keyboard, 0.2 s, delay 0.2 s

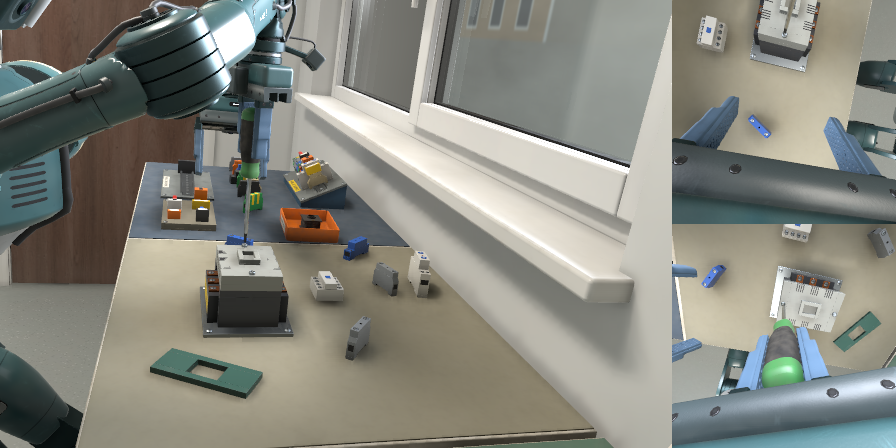R -103 163 857, 0 100 0, 63 0 -78, 29. L -150 229 983, 10 89 -45, -97 -1 -24, 96. Base. Camera 402, 4 29 96, 99 -12 0

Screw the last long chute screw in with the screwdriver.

R> f5 e12 x29
